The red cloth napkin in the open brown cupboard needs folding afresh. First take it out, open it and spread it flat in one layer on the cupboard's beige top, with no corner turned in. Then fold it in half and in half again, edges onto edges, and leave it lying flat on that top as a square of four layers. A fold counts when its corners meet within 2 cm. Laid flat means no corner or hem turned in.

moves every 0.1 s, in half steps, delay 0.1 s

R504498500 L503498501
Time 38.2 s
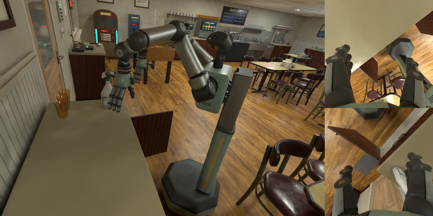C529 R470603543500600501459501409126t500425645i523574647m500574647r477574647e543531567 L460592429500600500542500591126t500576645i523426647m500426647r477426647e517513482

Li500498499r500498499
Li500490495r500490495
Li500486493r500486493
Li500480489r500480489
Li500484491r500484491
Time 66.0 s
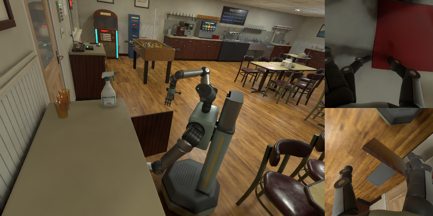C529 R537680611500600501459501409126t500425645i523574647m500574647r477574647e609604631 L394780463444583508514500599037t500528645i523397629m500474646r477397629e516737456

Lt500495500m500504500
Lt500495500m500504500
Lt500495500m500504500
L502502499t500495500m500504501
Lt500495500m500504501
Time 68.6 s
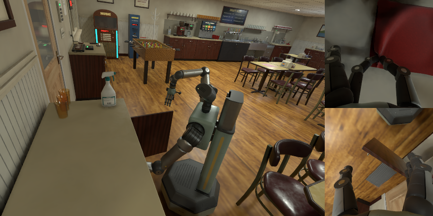C529 R537680611500600501459501409126t500425645i523574647m500574647r477574647e609604631 L394780462444583507514500599000t500510646i523411640m500493648r477409638e516737456

L506492499501500506500i500507504r500507504
L508488499502500510500i500507504r500507504
L510486498503500512500r500507504
L511484500503500512500t500471483i500504502m500541470r500507504
L510484498502500510500t500477487i500503501m500534478r500507503
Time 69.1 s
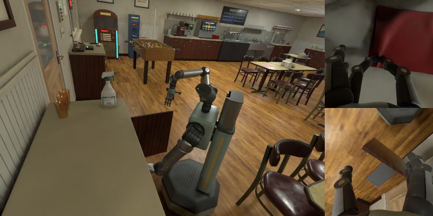C529 R537680611501600501459501409126t500425645i523574647m500574647r477574647e609604631 L396777462438578508514500599000t500510646i523420644m500493648r477418643e520740456

L508484499502500510500t500482492i500503501m500526486
L508484499502500510500t500483492m500525487
L511486500501500513500
L510484498501500513500
L510486498502500510500r500499500
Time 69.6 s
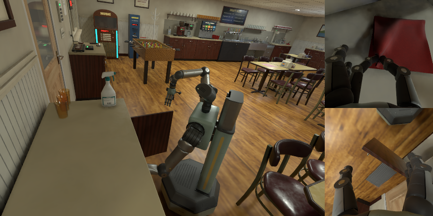C529 R537680611500600501459501409126t500425645i523574647m500574647r477574647e609604631 L398774462431572509514500599000t500510646i523423645m500493648r477424645e526743456

L508486499502500510500
L507490501501500508500
hold
L502496499
hold
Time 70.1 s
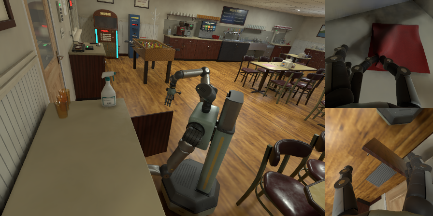C529 R537680611500600501459501409126t500425645i523574647m500574647r477574647e609604631 L399771462426567510514500599000t500510646i523423645m500493648r477423645e531745456

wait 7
Lt500489493m500503497
hold
Lm500504497
Lm500507496
Lm500509495
hold
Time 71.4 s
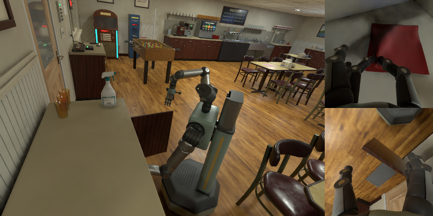C529 R537680611500600501459501409126t500425645i523574647m500574647r477574647e609604631 L399771462427567510514500599000t500505642i523423645m500489647r477423645e531745456

Lm500511495
Lm500511494
hold
Lm500512494
hold
Lm500513494
Lt500505502i500475484m500503499r500475484
Lt500500501i500478487m500511496r500478487
Lt500495498i500488493m500518492r500488493
Lt500491496i500504503m500519490r500502502
Li500506505r500506504
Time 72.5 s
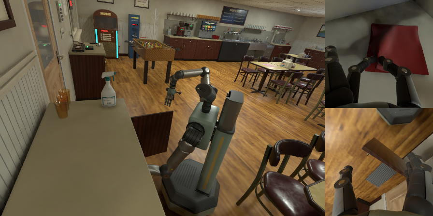C529 R537680611500600501459501409126t500425645i523574647m500574647r477574647e609604631 L399771462427567510514500599000t500507643i523403634m500490646r477403634e531745456

Li500507504m500519491r500506504
Li500506503
hold
Li500507504
Lt500490496i500507504
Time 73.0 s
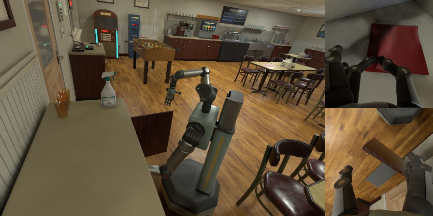C529 R537680611500600501459501409126t500425645i523574647m500574647r477574647e609604631 L399771462427567510514500599000t500507643i523414641m500491646r477415642e531745456

Li500507504r500496497
L500500500
L499504503499500494500m500519490
L498508505497502488500
L499510507498502486500
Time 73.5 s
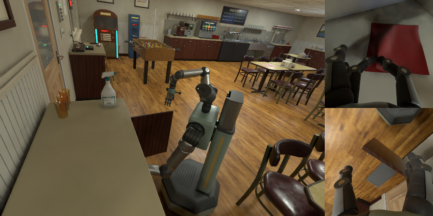C529 R537680611500600501459501409126t500425645i523574647m500574647r477574647e609604631 L399772462428568510514500599000t500507643i523421645m500490646r477416643e530745456

L499510507498500486500
L499510507497500484500
L499510507497500484500
L499510507498500486500
L498510505499500487500
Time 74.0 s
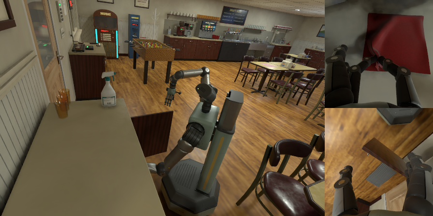C529 R537680611500600501459501409126t500425645i523574647m500574647r477574647e609604631 L399775464438578509514500599000t500507643i523421645m500490646r477416643e523742457

L499504503499500492500
hold
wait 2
Lt500494497i500498499m500516492r500497498
Lt500509501i500489494m500499498r500490493
Lt500526502i500485491m500480500r500483488
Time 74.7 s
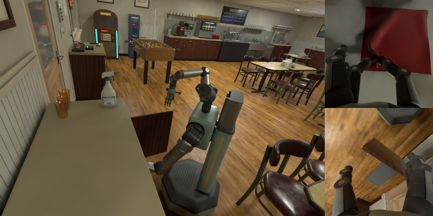C529 R537680611500600501459501409126t500425645i523574647m500574647r477574647e609604631 L399777465443582508514500599000t500507643i523421645m500491646r477416643e520740458

Lt500529502i500480487m500472501r500484489
Lt500527501i500484488m500473502
Lt500516499m500485500r500496497
Lt500508499r500495495
Li500497497
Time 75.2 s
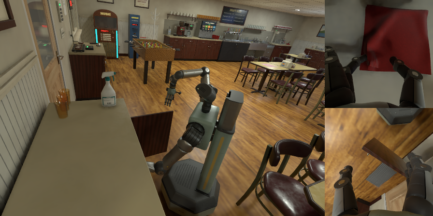C529 R537680611500600501459501409126t500425645i523574647m500574647r477574647e609604631 L399777465443582508514500599056t500537645i523400632m500464647r477401632e520740458

Lt500501500i500496497r500497497
Lr500498498
hold
Li500499499
hold
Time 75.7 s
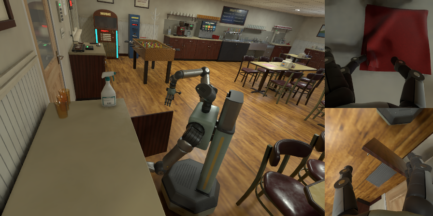C529 R537680611500600501459501409126t500425645i523574647m500574647r477574647e609604631 L399777465443582508514500599059t500539645i523397629m500463646r477402633e520740458

Lr500497498
hold
L502500499499500498500t500497500m500503500r500496496
L500502500498500496500m500504500
L499502498499498494500t500488498i500504504m500518496r500501501
L499502498499498492500t500498500i500501500m500502500r500498499
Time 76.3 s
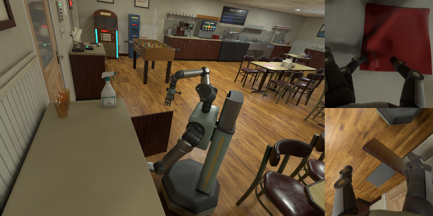C529 R537680611500600501459501409126t500425645i523574647m500574647r477574647e609604631 L399778465445583508514501599054t500537645i523397629m500465646r477399630e520740458

L499502498t500495499i500501500m500507499r500499500
L500502500499500498500t500502501i500498498m500494502r500499499
hold
Lm500496501
hold
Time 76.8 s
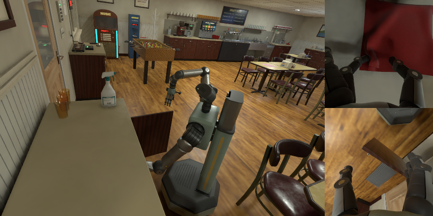C529 R537680611500600501459501409126t500425645i523574647m500574647r477574647e609604631 L398778465448585507514501599047t500534645i523397629m500469646r477398629e518738458

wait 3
L502500499
L502502499
L502502499
L500502500
L500502500
L502502499
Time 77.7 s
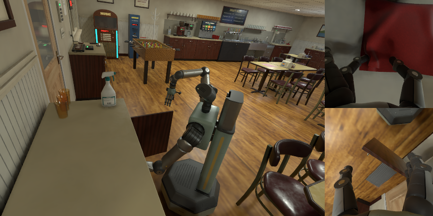C529 R537680611500600501459501409126t500425645i523574647m500574647r477574647e609604631 L398779465448585507514501599049t500534645i523397629m500468647r477397629e518738458

L502502499
hold
hold
Lt500499500
hold
L502502499
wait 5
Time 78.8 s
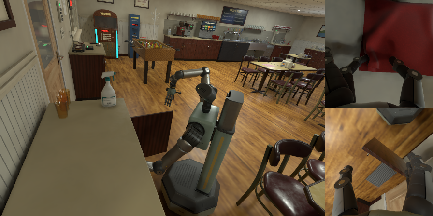C529 R537680611500600501459501409126t500425645i523574647m500574647r477574647e609604631 L398780465447585507514500599049t500534645i523397629m500468647r477397629e518738458

Lt500496500m500503500
Lt500495500m500505500
hold
Lt500495500m500505500
Lt500495500m500505500
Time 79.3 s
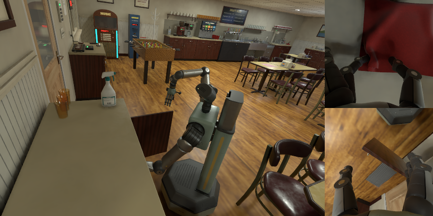C529 R537680611500600501459501409126t500425645i523574647m500574647r477574647e609604631 L398780465448585507514500599043t500532645i523397629m500472647r477397629e518738458

Lt500495500m500505500
Lt500495500m500505500
Lt500494500m500505500
Lm500505500
Lt500494500m500505500
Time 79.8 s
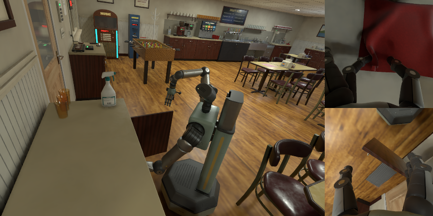C529 R537680611500600501459501409126t500425645i523574647m500574647r477574647e609604631 L398780465448585507514500599033t500528645i523397629m500478647r477397629e518738458

Lt500494500m500505500
Lt500494500m500505500
Lt500494499m500505500
Lt500493499m500505500
Lm500505500
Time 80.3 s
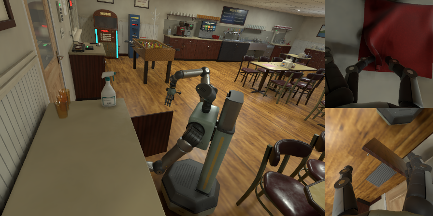C529 R537680611500600501459501409126t500425645i523574647m500574647r477574647e609604631 L398780465447585507514500599021t500523646i523397629m500485647r477397629e518738458

Lt500494500m500505500
Lt500495500m500505500
Lt500495500m500506500
L501502497t500494500m500506500
Lt500494500m500506500
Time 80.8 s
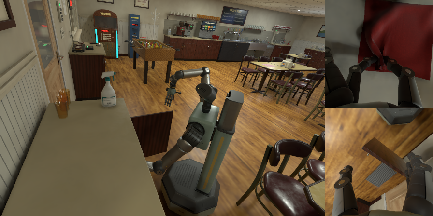C529 R537680611500600501459501409126t500425645i523574647m500574647r477574647e609604631 L398780465447585507514500599009t500518645i523397629m500491647r477397629e518738458

Lt500494499m500507499
Lt500493499
Lt500493499
L502502499t500497499
Lt500487494i500503503m500521489r500503502
Lt500476488i500506505m500535477r500506505
